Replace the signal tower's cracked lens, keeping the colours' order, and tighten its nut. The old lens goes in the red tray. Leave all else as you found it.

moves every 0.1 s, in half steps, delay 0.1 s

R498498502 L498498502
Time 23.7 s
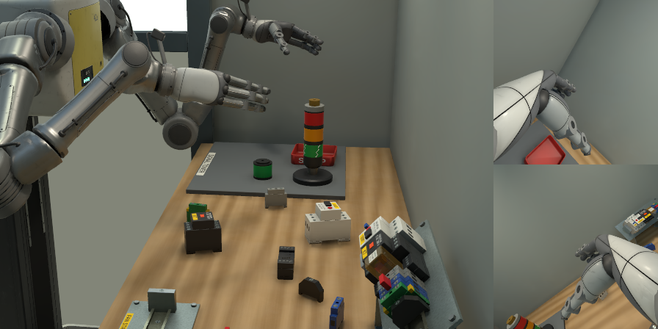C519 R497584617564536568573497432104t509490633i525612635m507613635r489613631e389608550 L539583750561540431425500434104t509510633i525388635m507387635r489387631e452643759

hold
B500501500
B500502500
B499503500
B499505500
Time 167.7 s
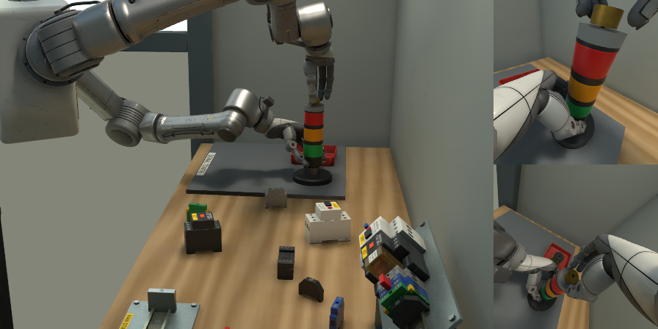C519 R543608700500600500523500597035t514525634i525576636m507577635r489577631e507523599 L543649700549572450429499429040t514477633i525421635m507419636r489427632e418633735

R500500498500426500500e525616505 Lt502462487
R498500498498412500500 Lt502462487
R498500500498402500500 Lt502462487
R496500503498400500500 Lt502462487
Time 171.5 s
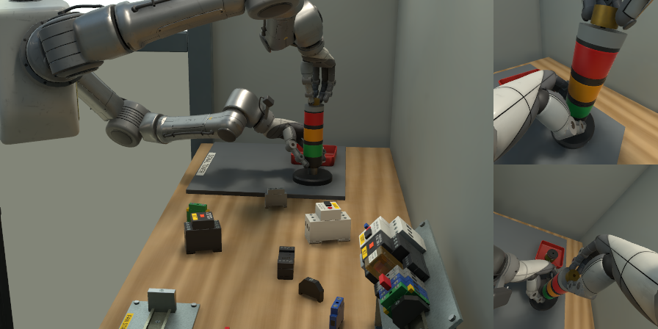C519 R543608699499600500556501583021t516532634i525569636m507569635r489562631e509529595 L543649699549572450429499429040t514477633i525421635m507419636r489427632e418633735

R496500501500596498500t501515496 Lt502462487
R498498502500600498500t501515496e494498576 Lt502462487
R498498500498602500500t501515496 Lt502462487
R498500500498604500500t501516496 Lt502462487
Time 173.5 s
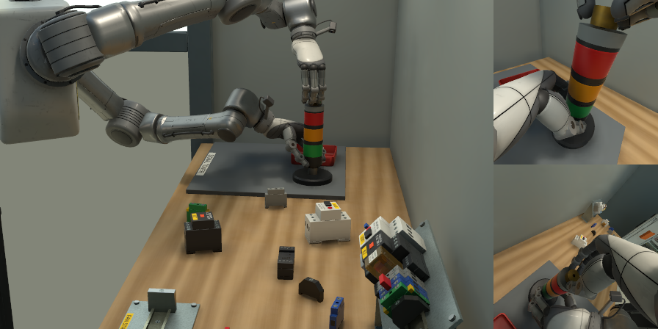C519 R542608700500600500513500401022t515531634i526569636m506569635r489562631e492539653 L543649700549572450429499429040t514477633i525421635m507419636r489427632e418633735

R500500498500482500500t500499500i500500499m500501500r500502500e496484499 Lt503462487
R498498498500456500500i500501500m500502500r500502500e499454484 Lt503462487
R498496498500432500500t499496500i500505500m500505500r500506500 Lt503462487
R499498496500412500500i499507500m500506500r500509500 Lt503462487
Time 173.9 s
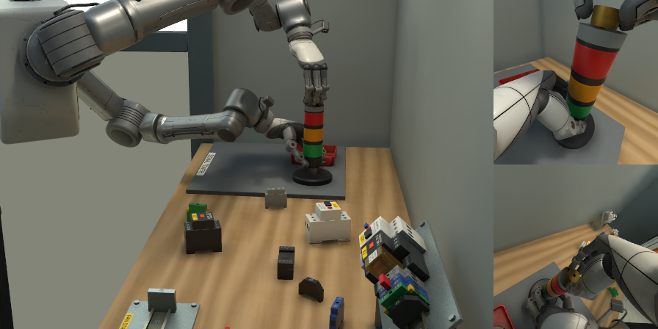C519 R542608700500600500536500407025t515529634i526571635m506571635r489565631e492533651 L543649700549572450429499429040t514477633i525421635m507419636r489427632e418633735

R499498496500402500500i499505500r500510500 Lt503462487
R499498496502398500500i499502500r500507500 Lt503462487
R500498498502398500500 Lt503462487
R498498498502398500500m501500501 Lt503462487
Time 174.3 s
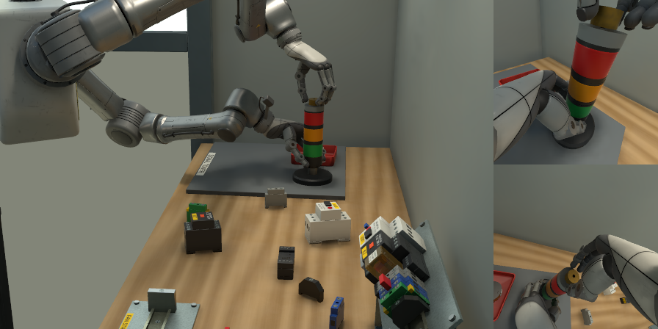C519 R543608700500600499585499447034t514526634i525576635m506576635r489575631e497521634 L543649700549572450429499429040t514477633i525421635m507419636r489427632e418633735

R498500498502398502500e530494404 Lt503462487
R500500498502398502500 Lt503462487
R502500498502398500500e524512412 Lt503462487
R502498498502398500500 Lt503462487
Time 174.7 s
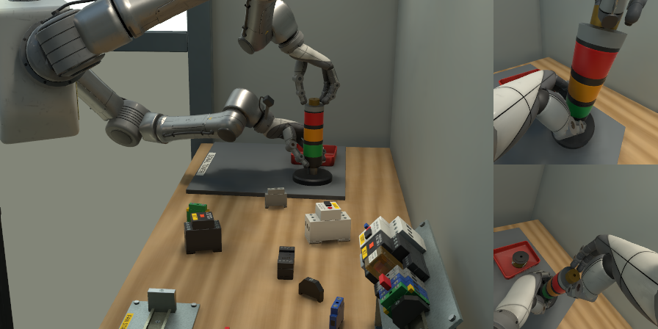C519 R542608700500600499595500532035t514525634i525576635m507576636r489576631e503518614 L543649700549572450429499429040t514477633i525421635m507419636r489427632e418633735

R500498500502408502500 Lt503462487
R502498500502426502500e501498475 Lt503462487m499517494
R504498499502438502500 Lt503462487
R502496502502442500500 Lt503462487m500517494
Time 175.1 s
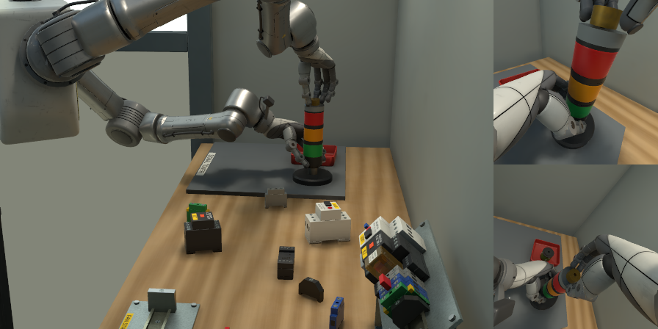C519 R542608699500600499556501583035t514525634i525576635m507576636r489576631e505519602 L543649700549572450429499429040t514476633i525421635m507419636r489427632e418633735

R502498502502444500500e514534489 Lt503462487
R500498502500444498500e533582469 Lt503462487
R499500496500444500500e537606468 Lt503462487
R499500496500436500500e532618486 Lt503462487
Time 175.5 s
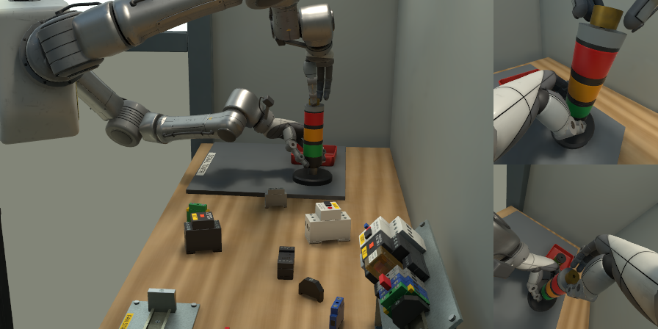C519 R543608700500600500516500599035t514525634i525576635m507576636r489576631e508525599 L543649700549572450429499429040t514477633i525421635m507419636r489427632e418633735

R500500498498420500500 Lt503462487
R498500498498406500500 Lt503462487
R496500501500400500500 Lt503462487
R496502501498404500500 Lt503462487
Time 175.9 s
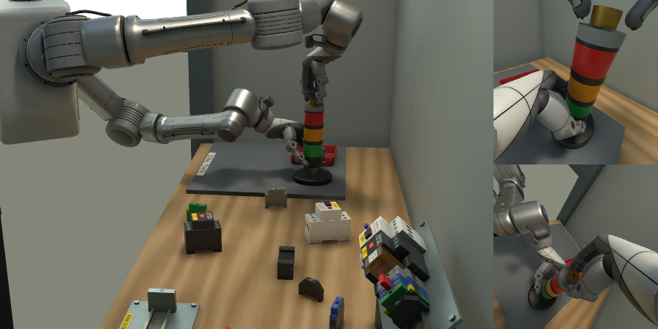C519 R543608699501600500455500589035t514525634i525576635m507576636r489576631e513546601 L543649700549572450429499429040t514477633i525421635m507419636r489427632e418633735

R496502501496416501500 Lt503462487
R494500501496438501500 Lt503462487
R494500499498468498500 Lt503462487
Lt503462487
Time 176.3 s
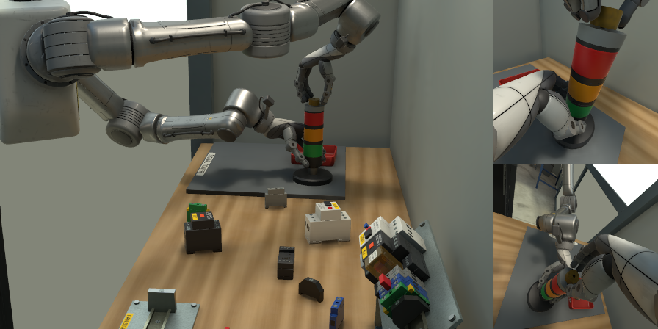C519 R542608700499600501415499553035t514525634i525576635m507576636r489576631e509554624 L543649700549572450429499429040t514477633i525421635m507419636r489427632e418633735

Lt503462487
Lt502462487
R498498498498502500500t500503500i500497500m500496500r500498500 Lt502462487
Rt501505500i500495500m500494500r500496500 Lt502462487
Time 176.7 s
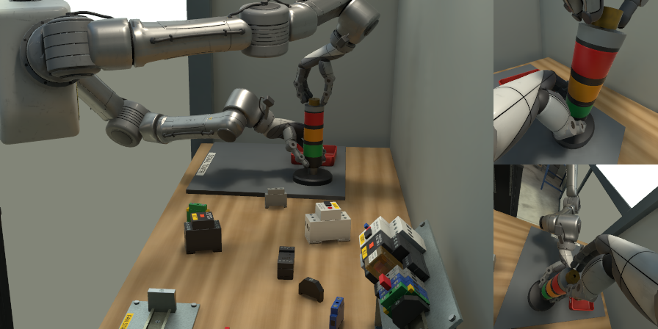C519 R543608700500600501414500552034t514526634i525576635m507576636r489576631e508554626 L543649700549572450429499429040t514477633i525421635m507419636r489427632e418633735

R498498498500502500500t501505500i500495500m500494499r500496500e496496513 Lt502462487
R498500498500502500500t501504500i500495500m500494499r500496500 Lt502462487
R498498498500504500500t501504500i500495500m500494500r500496500 Lt502462487
Rt500499500i500495500m499500500r500496500 Lt502462487
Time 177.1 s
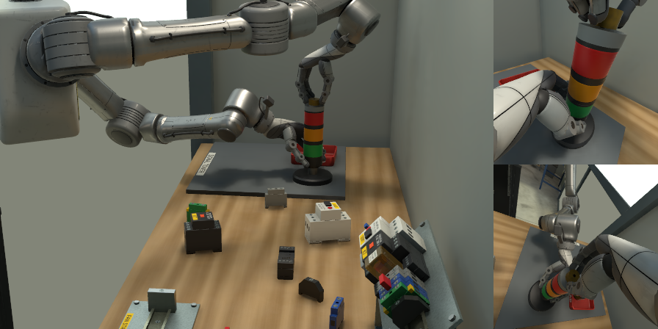C519 R543608700500600500415500553023t515530634i525570635m507570635r489571631e508553626 L543649700549572450429499429040t514476633i525421635m507419636r489427632e418633735

R498498498500512498500t500502499i500499499m500499499r500495500 Lt502462487
R500500498500538498500t501509498i499496499m500497499r500494500 Lt502462487
R499498496500564500500t502516496i499493498m500495499e522490414 Lt502462487
R499498496502586502500t501517495i498491497m500494498 Lt502462487
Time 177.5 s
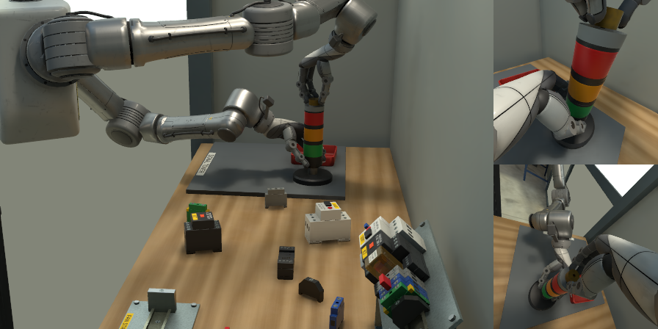C519 R543608700501600499428501569021t515532634i525569636m507569636r489565631e510552619 L543649700549572450429499429040t514477633i525421635m507419636r489427632e418633735

R497498496502598500500t501516496i498490497e511460398 Lt502462487
R498498498502598500500t501516496i498489497m500493498r500499500 Lt502462487
R500498500502592500500t501515496e489424453 Lt502462487
R498498500502580500500t501516495m499493497e481410485 Lt502462487
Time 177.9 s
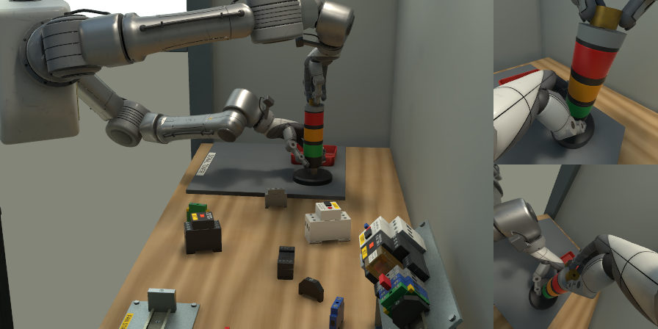C519 R543608700500600499482502598020t516533634i525569636m507569636r489563631e512543598 L543649700549572450429499429040t514476633i525421635m507419636r489427632e418633735

R498498500502570500500t501516495 Lt502462487
R498498498502568500500t501516495e485450507 Lt502462487
R498500498502574500500t501516495e502504498 Lt502462487
R498500498502582500500t501516495 Lt502462487
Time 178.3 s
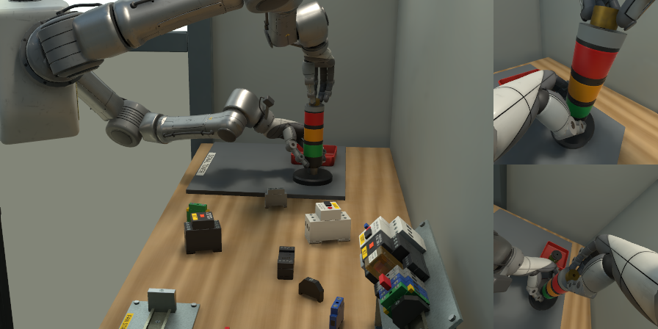C519 R543608699499600499544501590019t516533634i525569636m506569635r489562631e508526597 L543649700549572450429499429040t514477633i525421635m507419636r489427632e418633735

R500500498500590498500t501515495 Lt502462487
R498500500500598498500t501515495 Lt502462487
R498500500500602500500t501515495e494502576 Lt502462487
R500498500500604500500t501516496 Lt502462487
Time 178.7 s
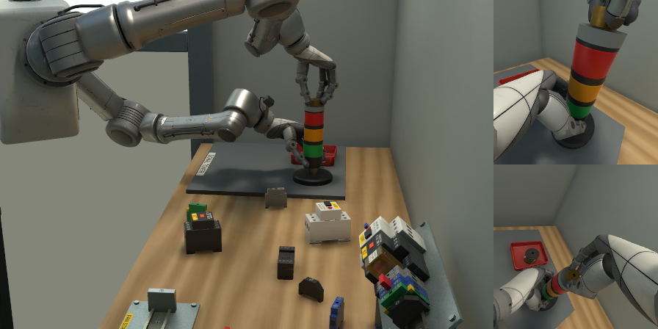C519 R543608700500600500587500548019t516533634i525569636m506568635r489562631e509530601 L543649699549572450429499429040t514477633i525421635m507419636r489427632e418633735

R500498500498604500500t501516495e481500601 Lt502462487
R500498500498604500500t501517495 Lt502462487
R498500498498602498500t501517495e471514605 Lt502462487
R498500498498604498500t501517495m501495499e464516607 Lt502462487
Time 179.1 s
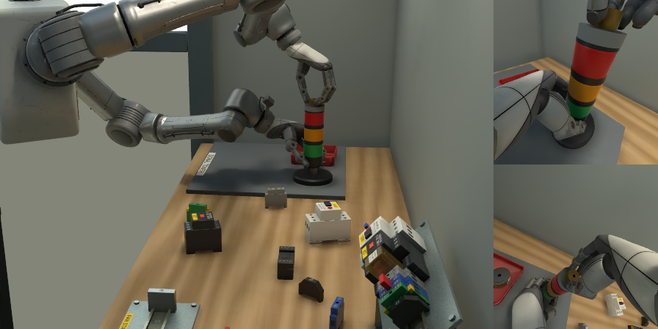C519 R543608700499600501593501462019t515532634i525568636m506568635r489562631e506530621 L543649699549572450429499429040t514477633i525421635m507419636r489427632e418633735

R498498498498604500500t501517495 Lt502462487
R498500498498602500500t501517495m500495498e458540600 Lt502462487
R499500496498594500500t501517495e448534602 Lt502462487
R498500498498578500500t501517495e445538594 Lt502462487
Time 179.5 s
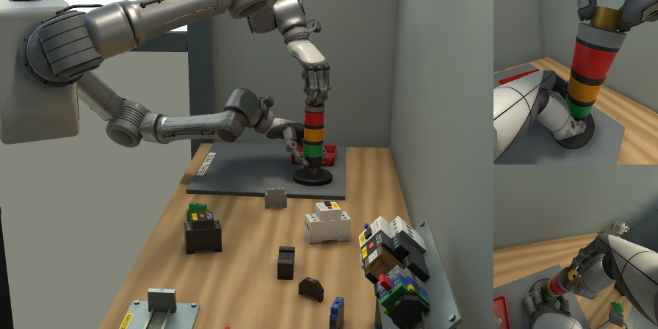C519 R543608700500600500539500408020t515532634i525568636m506567635r489562631e498534642 L543649699549572450429499429040t514477633i525421635m507420636r489427632e418633735

R498498498500554500500t501517495i499491497 Lt502462487
Rt501517495 Lt502462487
R499498496500504498500t500514496i499492497 Lt502462487
Rt500512497i499493498m500496499 Lt502462487
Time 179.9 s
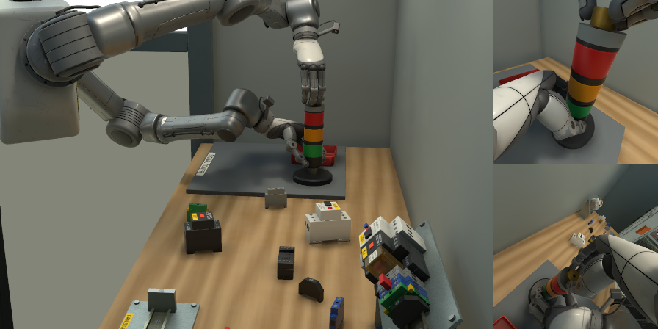C519 R543608700500600500507500400019t515532634i526568635m506568635r489562631e491540654 L543649699549572450429499429040t514477633i525421635m507419636r489427632e418633735

R498498498500500500500t500512497 Lt502462487
Rt500512497 Lt502462487
Rt500512497i498493498 Lt502462487
Rt500506499i499496499m500498499 Lt502462487
R499500496500498500500t500499500i501500500m500499500 Lt502462487
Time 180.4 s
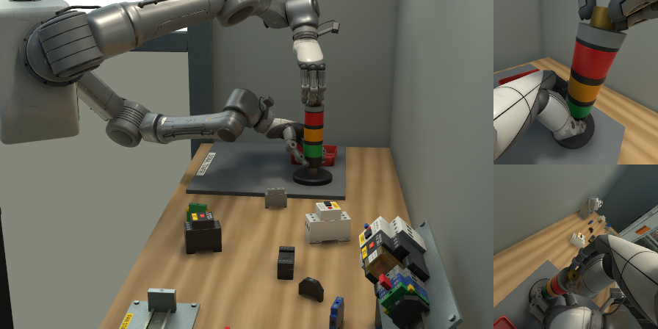C519 R543608700500600500507500400020t515532634i525568636m506568636r489562631e490540655 L543649700549572450429499429040t514477633i525421635m507419636r489427632e418633735

Ri501500500m500501500r500501500 Lt502462487
R497498496500498500500i500501500 Lt502462487
R498498498500482500500t500500499i499501500m500502500r500502500 Lt502462487
R500500498500456500500t500499500i500502500r500502500e509462472 Lt502462487
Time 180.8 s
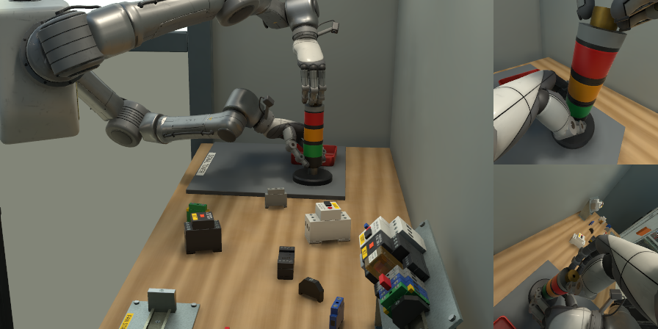C519 R543608700500600500510500401023t515530634i526569636m506569636r489563631e491540654 L543649700549572450429499429040t514477633i525421635m507420636r489427632e418633735

R497498496500430500500t499495500i500505500m500505500r500506500 Lt502462487
R497498496500410500500t499494500i500506500m500506500r500510500 Lt502462487
R499498496502400500500t499496500i499505500r500510500 Lt502462487
R500498498502396500500t500499500i499502500r500507500e526450415 Lt502462487
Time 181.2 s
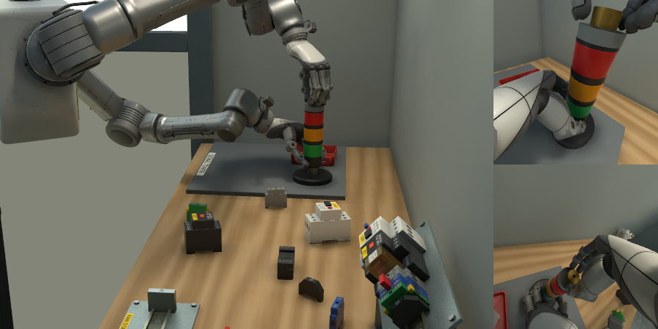C519 R543608700500600499563499422034t514525634i526575636m506575636r489572631e495528644 L543649700549572450429499429040t514477633i525421635m507419636r489427632e418633735

R498498498502394500500m500500499 Lt502462487
R498498498500396500500t500501500 Lt502462487
R500500498500396500500e528492405 Lt502462487
R500500498502396502500 Lt502462487
